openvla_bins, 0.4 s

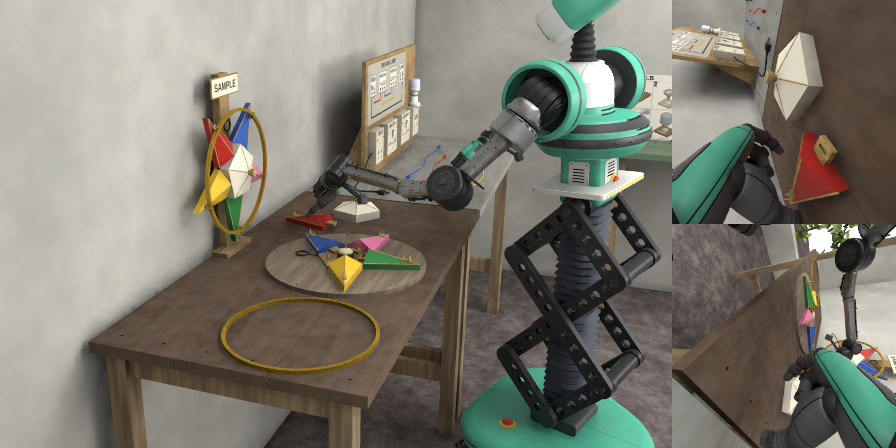R 372 -132 2298, -60 64 47, -35 32 -88, 45, tips 16 6 124, 15 88 126, 7 43 74, -10 40 66, -21 39 59. L -58 -43 2178, -60 65 47, -37 30 -88, 52, tips 14 -1 125, 15 -92 125, 6 -43 74, -10 -40 66, -21 -39 59. Base. Camera 720, 0 -95 -33

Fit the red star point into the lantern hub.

128 128 128 128 128 128 118 128 128 128 128 128 128 128 128 128 128 128 128 128 128 128 129 132 128 128 128 128 113 129 122 129 129 135 129 128 128 126 128 128 126 128 128 126 128 128 128
